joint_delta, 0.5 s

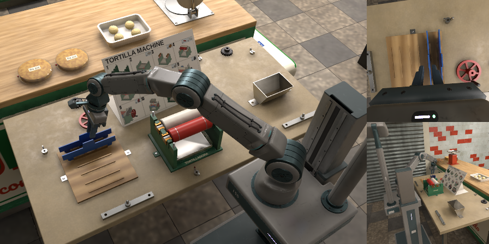R joints 54 55 -3 62 21 56 -62, 507 -538 948, 30 2 -95, -6 -100 -4, 20. Torso joints 545. Base. Camera 746 394 2103, -37 -53 -76, -84 54 4

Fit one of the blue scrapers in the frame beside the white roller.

R494502501518501460496500 B500500500
